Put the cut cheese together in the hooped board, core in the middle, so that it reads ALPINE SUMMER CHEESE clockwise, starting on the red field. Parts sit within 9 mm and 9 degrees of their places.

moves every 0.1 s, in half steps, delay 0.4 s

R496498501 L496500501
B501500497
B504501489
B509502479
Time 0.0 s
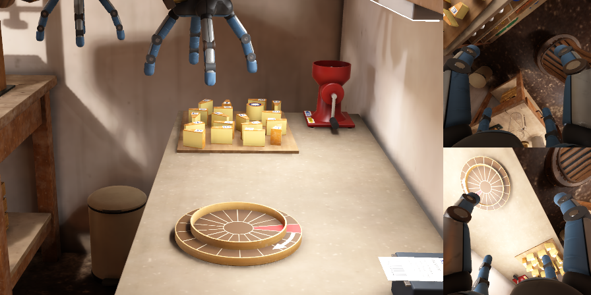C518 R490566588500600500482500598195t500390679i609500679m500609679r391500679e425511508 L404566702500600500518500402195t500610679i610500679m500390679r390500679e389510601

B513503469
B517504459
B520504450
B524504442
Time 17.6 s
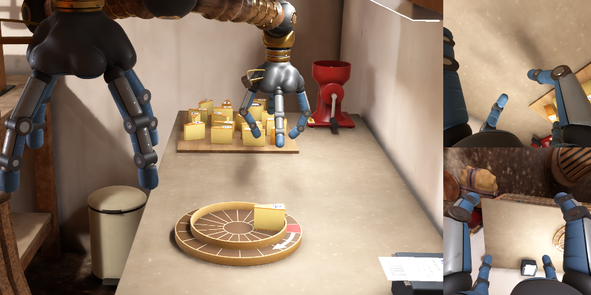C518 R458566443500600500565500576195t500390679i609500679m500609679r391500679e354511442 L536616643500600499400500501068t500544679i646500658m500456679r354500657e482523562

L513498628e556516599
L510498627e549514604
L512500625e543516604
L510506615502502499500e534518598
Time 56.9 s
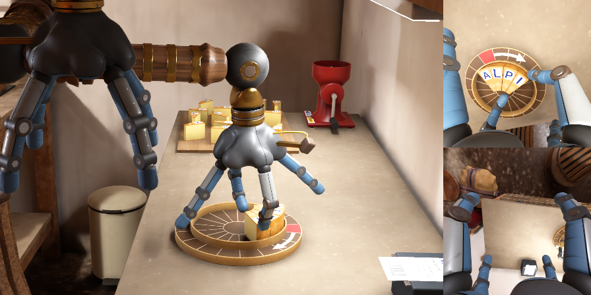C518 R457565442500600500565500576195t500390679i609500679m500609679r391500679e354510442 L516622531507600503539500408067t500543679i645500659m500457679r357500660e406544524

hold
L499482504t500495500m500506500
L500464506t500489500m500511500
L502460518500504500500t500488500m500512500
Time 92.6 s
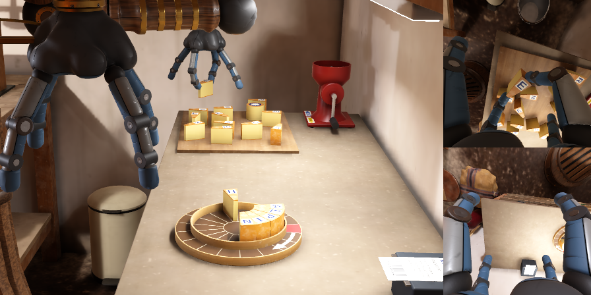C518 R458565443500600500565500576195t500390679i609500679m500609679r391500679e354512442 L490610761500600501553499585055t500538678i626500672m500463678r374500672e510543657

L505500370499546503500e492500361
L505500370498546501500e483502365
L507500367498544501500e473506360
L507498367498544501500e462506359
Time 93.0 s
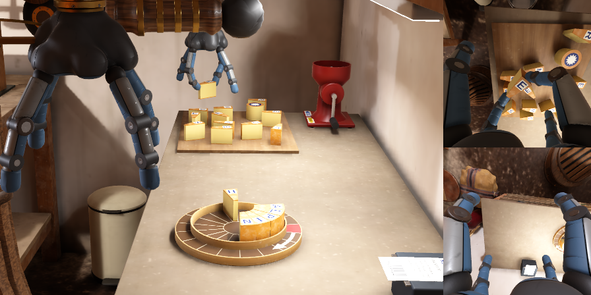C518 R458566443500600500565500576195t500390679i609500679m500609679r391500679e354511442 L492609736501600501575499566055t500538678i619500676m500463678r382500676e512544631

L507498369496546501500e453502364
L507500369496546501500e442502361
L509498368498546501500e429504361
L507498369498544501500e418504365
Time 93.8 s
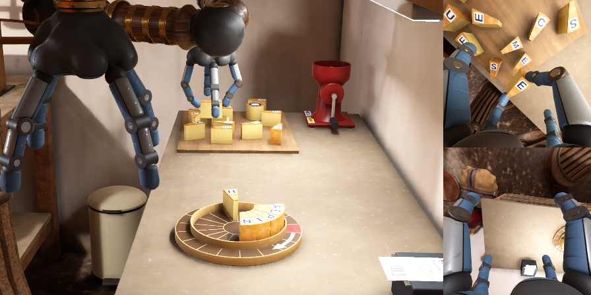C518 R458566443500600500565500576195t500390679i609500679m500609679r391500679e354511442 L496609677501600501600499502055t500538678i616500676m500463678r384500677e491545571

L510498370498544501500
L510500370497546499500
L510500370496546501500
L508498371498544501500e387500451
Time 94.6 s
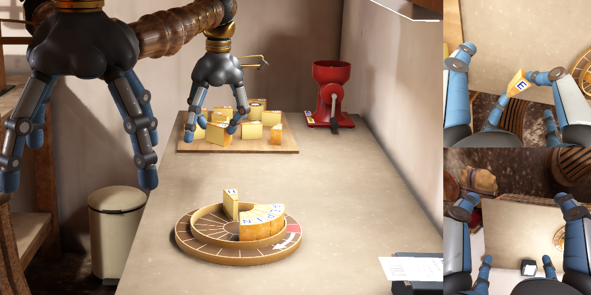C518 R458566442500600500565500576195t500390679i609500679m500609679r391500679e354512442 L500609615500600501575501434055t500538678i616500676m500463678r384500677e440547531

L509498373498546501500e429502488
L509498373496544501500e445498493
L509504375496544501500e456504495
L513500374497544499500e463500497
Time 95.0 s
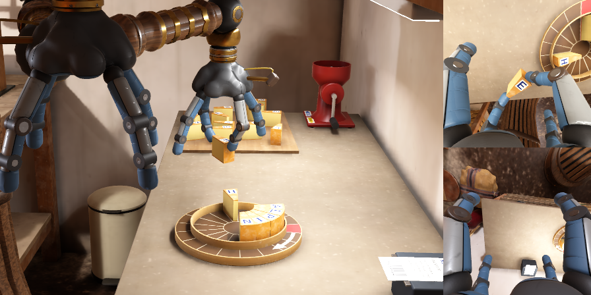C518 R457566442500600500565500576195t500390679i609500679m500609679r391500679e354512442 L503609586500600502548501412055t500538678i616500676m500463678r384500677e418547525

L512498372497546499500e470498497
L511500379497544499500e483498499
L510504391498538501500e494504500
L508508417497528499500e500500500
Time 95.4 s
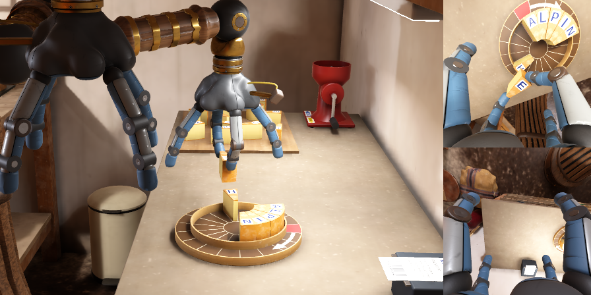C518 R457566442500600500565500576195t500390679i609500679m500609679r391500679e354511442 L504609560499600501519501402055t500538678i616500676m500463678r384500677e406547524

L504522454497518499500e504512501
L503520482e504516501
L504508499e511506501
L501502504
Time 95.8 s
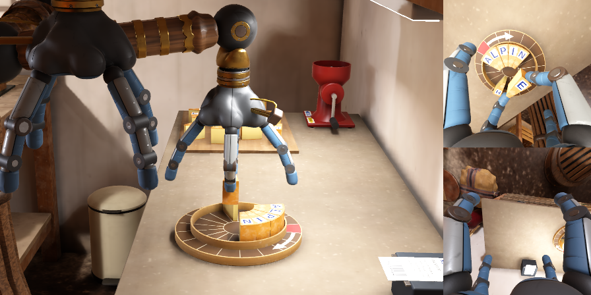C518 R457565442500600500565500576195t500390679i609500679m500609679r391500679e354511442 L506609534499600502488502401055t500538678i616500676m500463678r384500677e403547524

L501498504498500501500
hold
hold
hold
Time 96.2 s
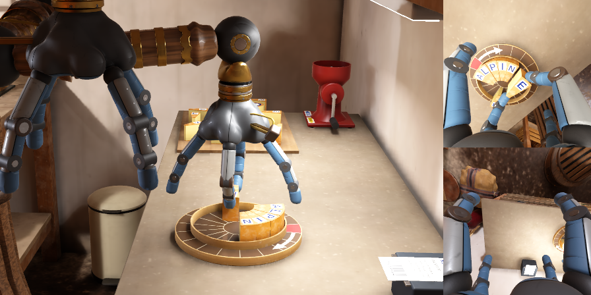C518 R457566442500600500565500576195t500390679i609500679m500609679r391500679e354511442 L507613529500600501482501402055t500538678i616500676m500463678r384500677e402549524

hold
L500498506
L501498508
L502498506
hold
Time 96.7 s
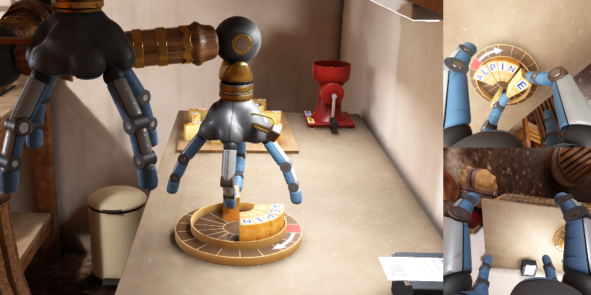C518 R457566442500600500565500576195t500390679i609500679m500609679r391500679e354511442 L507613529500600501482501402055t500538678i616500676m500463678r384500677e403549524

hold
L497510503499500498500
L494522502
L496530501
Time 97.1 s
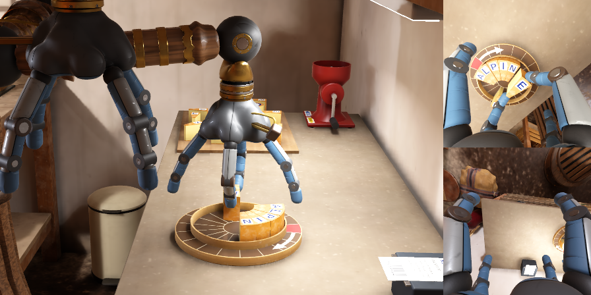C518 R457566442500600500565500576195t500390679i609500679m500609679r391500679e354511442 L507613530500600501482501402055t500538678i616500676m500463678r384500677e403549524

L499532503
L501532504
L503530501e511510501
L503526503e511508501
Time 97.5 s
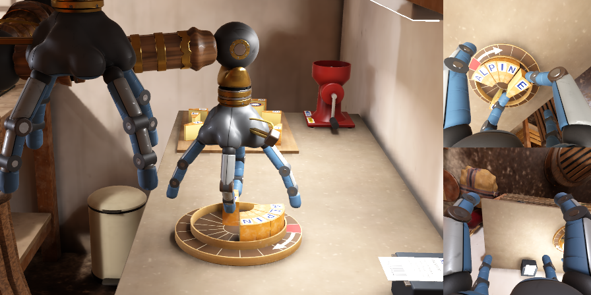C518 R457566442500600500565500576195t500390679i609500679m500609679r391500679e354511442 L506617530500600501482501402055t500538678i616500676m500463678r384500677e402552524

L501520504
L501514502
L501510502
hold
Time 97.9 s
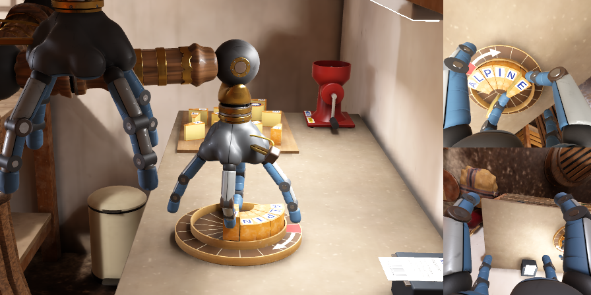C518 R457566442500600500565500576195t500390679i609500679m500609679r391500679e354512442 L507624530500600501482501402055t500538678i616500676m500463678r384500677e403554524

L499500503
hold
hold
Lt500495499m500509497r501500500
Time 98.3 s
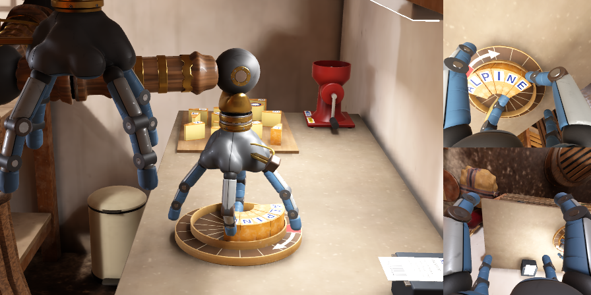C518 R457566442500600500565500576195t500390679i609500679m500609679r391500679e354511442 L507627530500600501482501402055t500538678i616500676m500463678r384500677e403556524

Lt500498499m500503499r501500500
Lt500501500m500499500r499500500
Lm500499500r499500500
Lt500502500m500498500
Lt500502500m500498500
Lt500503500i502500499m500496500r498500499
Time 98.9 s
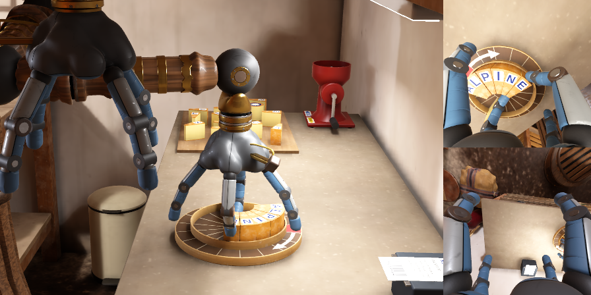C518 R457566442500600500565500576195t500390679i609500679m500609679r391500679e354511442 L507627530500600501482501402057t500539679i616500676m500462679r384500677e402556524

Li509500496m500497500r492500496
Lt500502500i516500492r483500490
Li517500490m500499500r481500489
L501496504t500501500i516500489m500499500r482500488
L501482504i514500490r488500491
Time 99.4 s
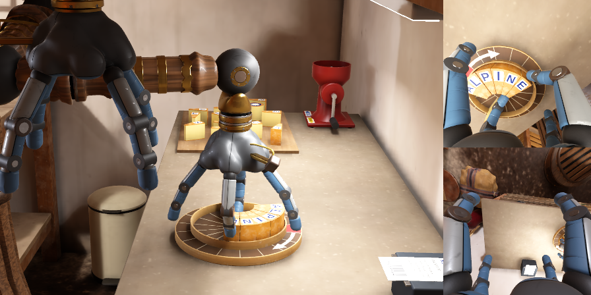C518 R457566442500600500565500576195t500390679i609500679m500609679r391500679e354511442 L507627530500600501482501402065t500542679i619500675m500458679r381500676e402556524

L499464504r493500494
L497446505i506500495
L500436513r496500496
L507454535r498500498e521474499
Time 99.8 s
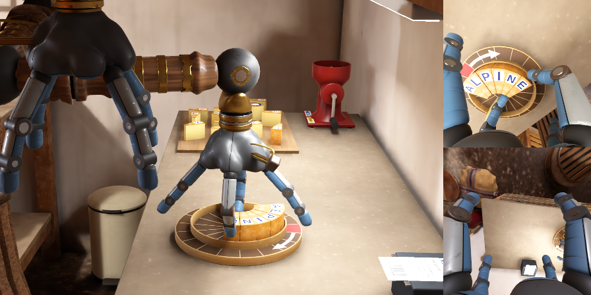C518 R457566442500600500565500576195t500390679i609500679m500609679r391500679e354511442 L507625530500600501482501402067t500543679i640500663m500457679r359500662e403555524

L515482565501502502500r498500498e530488501
L523496596r496500496e547500503
L526500618501502502500e556504505
L527500626501504502500e563502507
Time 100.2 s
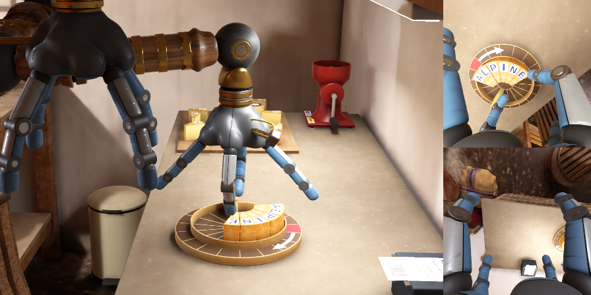C518 R457565442500600500565500576195t500390679i609500679m500609679r391500679e354511442 L508614533501600500482501402067t500543679i645500658m500456679r357500660e404550524

L527500626501504502500e575502511
L527498626501502502500e578504514
L527498628501502502500e584506519
L527500628501502502500e590502523
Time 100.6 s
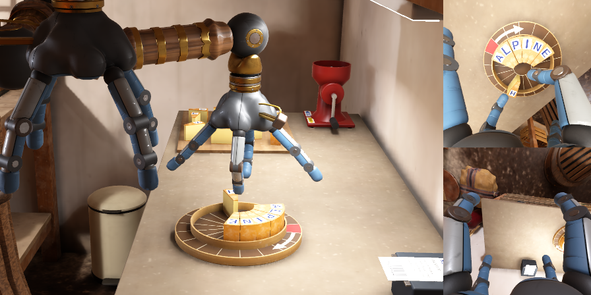C518 R458566443500600500565500576195t500390679i609500679m500609679r391500679e354511442 L513614557499600500480500402067t500543679i645500658m500456679r357500660e414549525

L526502628503502503500e592506529
L527498626e597506538
L527498628501502502500e599506543
L527502628501502502500e601506551
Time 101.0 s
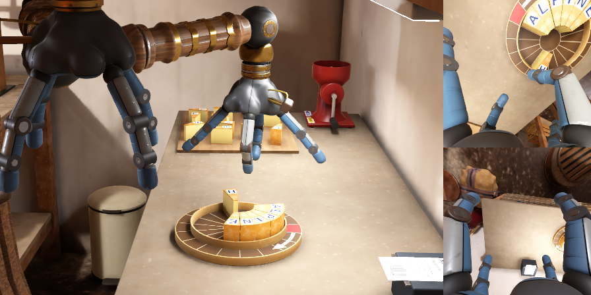C518 R457566442500600500565500576195t500390679i609500679m500609679r391500679e354512442 L519614584498600500477499403068t500543679i645500658m500456679r357500660e433549529

L529500625503502501500e596500555
L527500626503504501500
L527498626
L527498626500502500500
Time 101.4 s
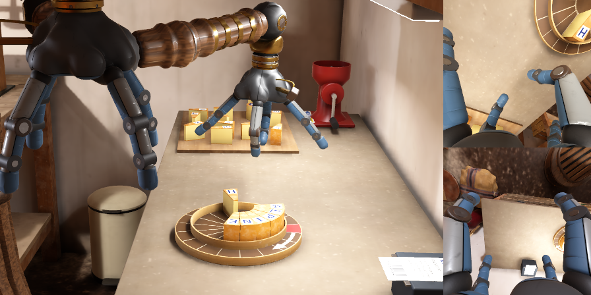C518 R457566442500600500565500576195t500390679i609500679m500609679r391500679e354511442 L525614612496600500476499403068t500543679i645500658m500456679r357500660e455549539

L527498626500502500500e586500581
L527500626503502501500e578500584
L526500624503502501500e574500591
L524500625502502499500e566506592
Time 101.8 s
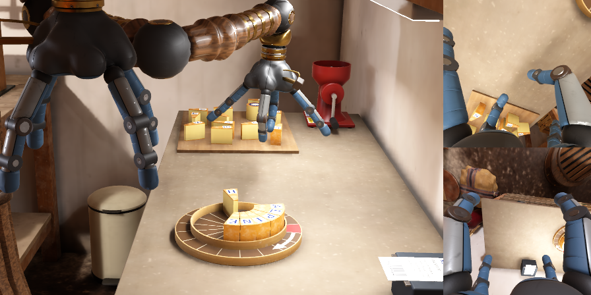C518 R458565443500600500565500576195t500390679i609500679m500609679r391500679e354512442 L533614644495600501473499404068t500543679i645500658m500456679r357500660e477549554

L524498625502504499500e562504598
L524498618e552504594
L522500606502502499500e544504589
L515512577e527510563
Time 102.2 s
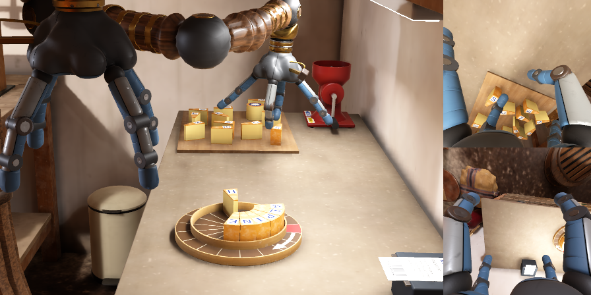C518 R458565443500600500565500576195t500390679i609500679m500609679r391500679e354511442 L538614668493600501472499404068t500543679i645500658m500456679r357500660e494549576

L506526544e514518537
L503528516
L499528503
L499512498
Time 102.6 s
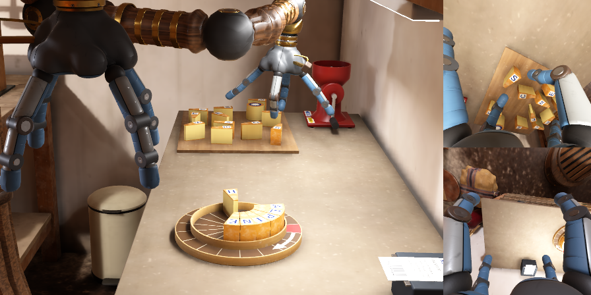C518 R458566443500600500565500576195t500390679i609500679m500609679r391500679e354512442 L543616691492600501470499405068t500543679i645500658m500456679r357500660e505549596

hold
L496498499
hold
hold
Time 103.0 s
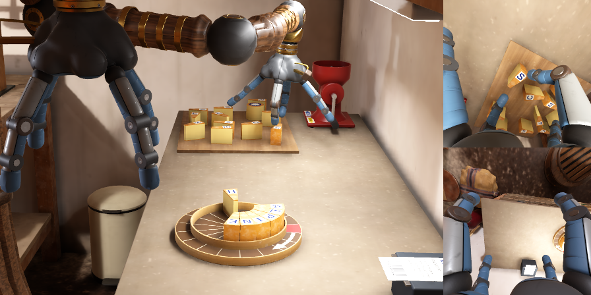C518 R458566443500600500565500576195t500390679i609500679m500609679r391500679e354512442 L544621693493600502470500405068t500543679i645500658m500456679r357500660e505552598

hold
L497498497
L494498496
hold
L497496499
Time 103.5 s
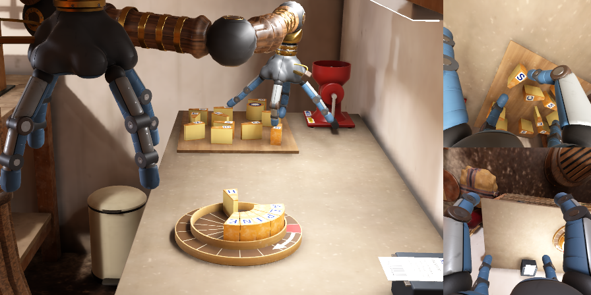C518 R458565443500600500565500576195t500390679i609500679m500609679r391500679e354512442 L543621693493600502470500405068t500543679i645500658m500456679r357500660e505553598

hold
hold
Re508496497 L498510501e499502498
L498524501e497508499
L500528500
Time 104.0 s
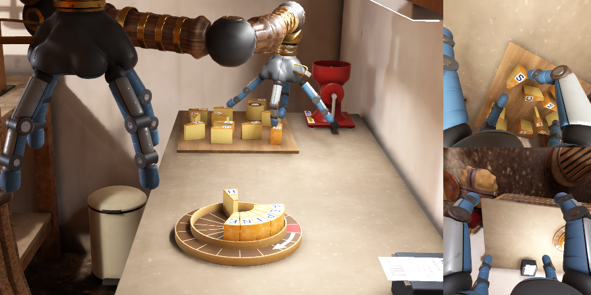C518 R458565443500600500565500576195t500390679i609500679m500609679r391500679e354512442 L543621693493600502470500405068t500543679i645500658m500456679r357500660e505553597

L497524499
L497516499
L497510499
hold
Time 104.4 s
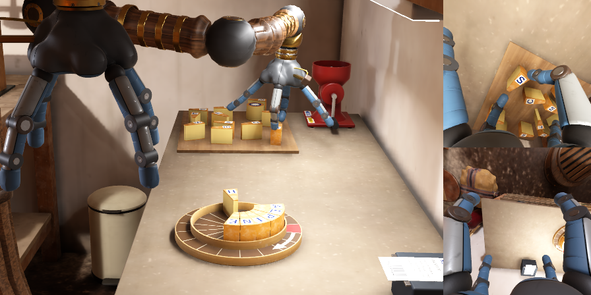C518 R458566443500600500565500576195t500390679i609500679m500609679r391500679e354511442 L544626693493600502470500405068t500543679i645500658m500456679r357500660e505554597

L498498501
hold
hold
Lt500498500m500503500r497500498
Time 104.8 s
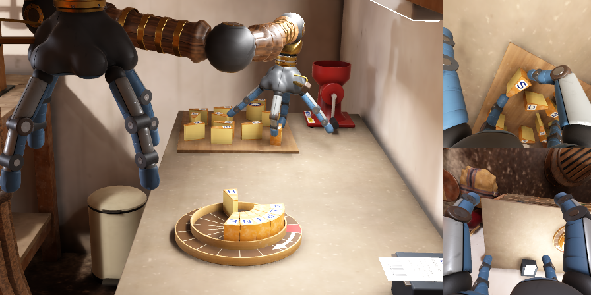C518 R458565443500600500565500576195t500390679i609500679m500609679r391500679e354511442 L544629693493600502470500405068t500543679i645500658m500456679r357500660e504556597

Lt500496500m500505500
Lt500496500
Lt500496500m500505500
Lt500496500m500505500
Lt500499500m500501500
Lt500497499i499500501m500505498r502500502
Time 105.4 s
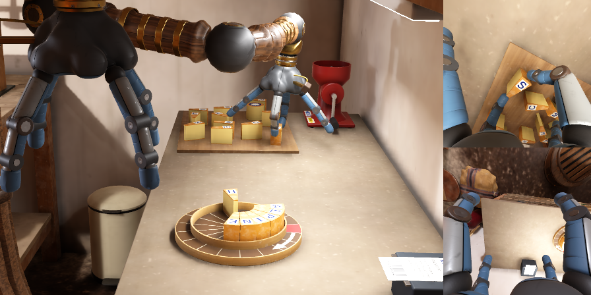C518 R458565443500600500565500576195t500390679i609500679m500609679r391500679e354511442 L544629693493600502470500405062t500541679i645500658m500460679r355500658e504556597

Lt500494497i493500506m500510496r507500506
L497496499t500492497m500512495r508500506
L497482499i492500506r508500506
L496462499t500492497i492500506m500512496r508500506
L496438501i492500506r508500505
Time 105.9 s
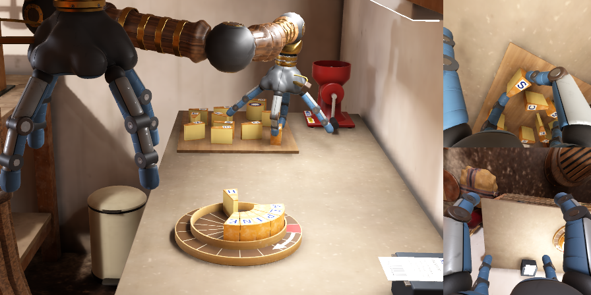C518 R458565443500600500565500576195t500390679i609500679m500609679r391500679e354511442 L544629693493600502470500405056t500538679i644500659m500462679r356500660e504556597

L496420499i492500505r508500505e504456501
Re509504501 L495424491i492500505r508500505e499456492
L491438478501502502500i492500505r508500505e494468481
L483464449i492500505r508500505
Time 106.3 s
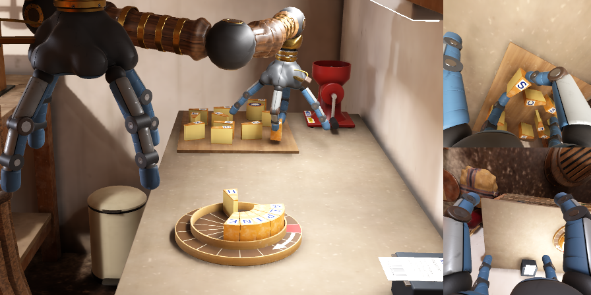C518 R458565443500600500565500576195t500390679i609500679m500609679r391500679e354511442 L544621693493600502470500405055t500538678i634500667m500463679r367500667e505552597

L477488417500502500500i492500504r509500504
L471494392500504500500r507500504
L465498381500506500500e441504399
L464498379i496500501r503500501e433504400
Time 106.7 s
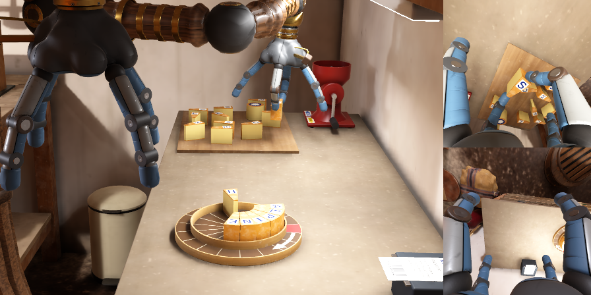C518 R458566443500600500565500576195t500390679i609500679m500609679r391500679e354511442 L542609687493600502469500405055t500538678i624500673m500463679r377500673e503545591

L466498378499504503500e429502406
L466500378499506503500e421502408
L466500378
L467498380498504501500
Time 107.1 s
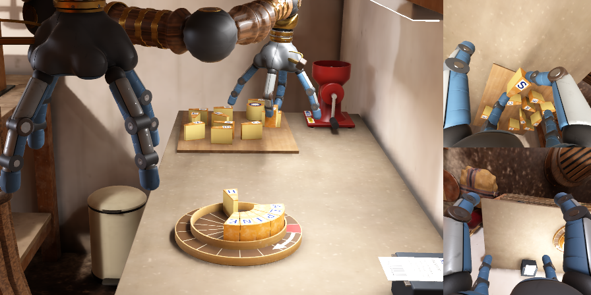C518 R458566443500600500565500576195t500390679i609500679m500609679r391500679e354511442 L535608661494600503466501406055t500538678i617500676m500463679r384500677e490546569

L467498380498506501500e408506425
L467498380e406498432
L467498380499504503500e404502439
L467498380499506503500e405508447
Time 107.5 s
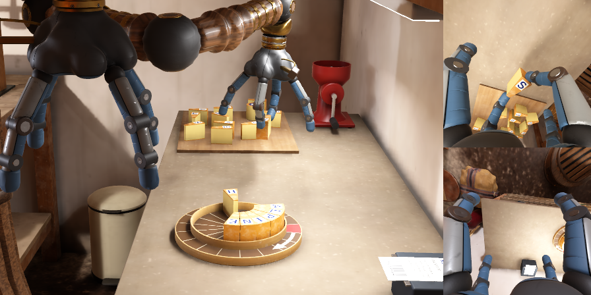C518 R458566443500600500565500576195t500390679i609500679m500609679r391500679e354511442 L527608631494600503462501408055t500538678i615500677m500463679r385500677e471547549

L469498382498506501500e407504455
L469500382498504501500e410502462
L469498382498504501500e412502468
L467500382498506501500e415498473
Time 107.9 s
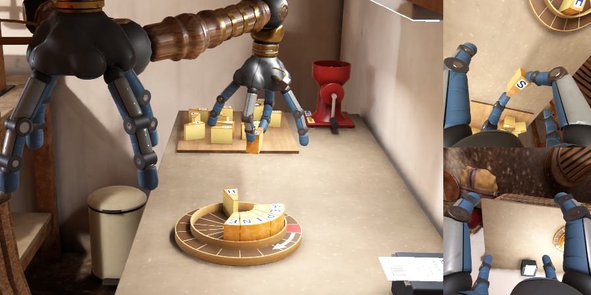C518 R458565442500600500565500576195t500390679i609500679m500609679r391500679e354510442 L521608607494600504459501409055t500538678i615500677m500463679r385500677e449548535

Re509510503 L467500382498506501500e417500479
L469496380498504501500e425502485
L469498382498504501500e429498488
L468502384498506501500e441500492
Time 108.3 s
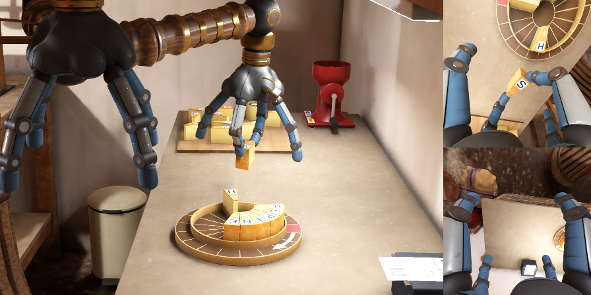C518 R457566442500600500565500576195t500390679i609500679m500609679r391500679e354512442 L514609580494600504455501411055t500538678i615500677m500463679r385500677e428548527

L470500384498506501500e448498494
L473502393497504499500e459500497
L477506411497504499500e466504499
L484514444e481508500
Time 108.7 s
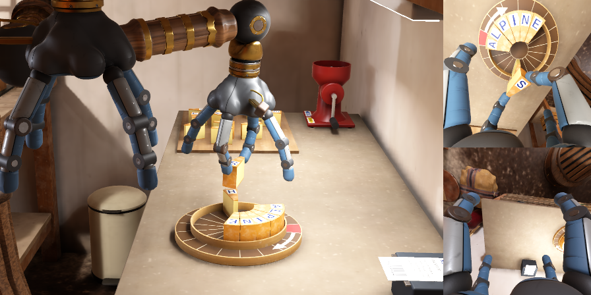C518 R457566442500600500565500576195t500390679i609500679m500609679r391500679e354511442 L507608553494600505452501412055t500538678i615500677m500463679r385500677e411548524

L491520473e498512501
L497516492e504510501
Le506500500
hold
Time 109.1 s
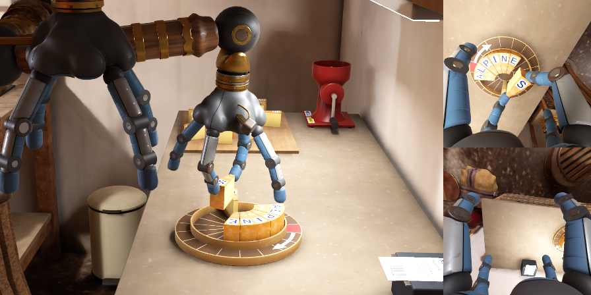C518 R457566442500600500565500576195t500390679i609500679m500609679r391500679e354510442 L502611532494600505450501414055t500538678i615500677m500463679r385500677e402549524

hold
hold
hold
L502500506
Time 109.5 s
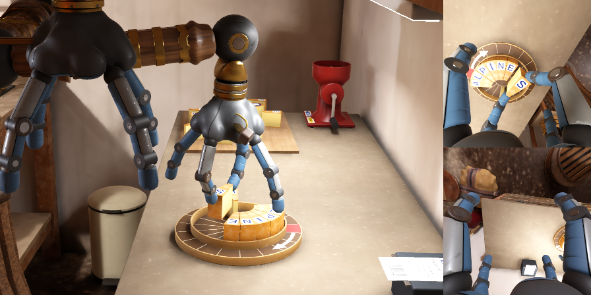C518 R458566442500600500565500576195t500390679i609500679m500609679r391500679e354511442 L501612531494600504450500414055t500538678i615500677m500463679r385500677e402550524

L503500508
hold
hold
L499500504
L499502504499502498500
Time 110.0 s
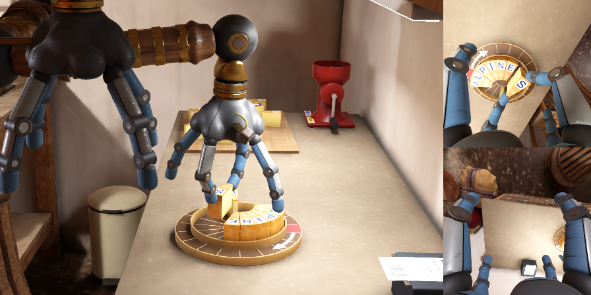C518 R457566442500600500565500576195t500390679i609500679m500609679r391500679e354511442 L502612532494600504450500414055t500538678i615500677m500463679r385500677e402550524

L497504503497502497500
L497504503496502495500
L497504505
L499508504
